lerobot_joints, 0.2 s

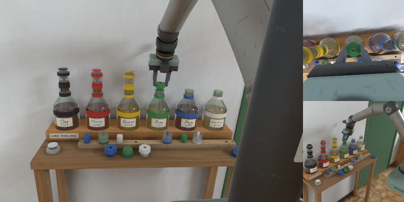R joints -25 34 -20 90 11 39 5, 664 106 977, 34 -1 -94, -3 -100 -1, 39. Torso joints 497. Base. Camera -205 273 1228, 92 -14 -35, -13 -99 6
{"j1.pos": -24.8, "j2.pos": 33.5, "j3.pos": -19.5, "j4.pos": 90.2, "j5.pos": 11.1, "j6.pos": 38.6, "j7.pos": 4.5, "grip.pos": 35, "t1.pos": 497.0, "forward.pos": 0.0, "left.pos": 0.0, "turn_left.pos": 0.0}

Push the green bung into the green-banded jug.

{"j1.pos": -24.6, "j2.pos": 34.4, "j3.pos": -19.1, "j4.pos": 90.9, "j5.pos": 11.4, "j6.pos": 37.0, "j7.pos": 4.3, "grip.pos": 0, "t1.pos": 497.0, "forward.pos": 0.0, "left.pos": -0.1, "turn_left.pos": 0.0}
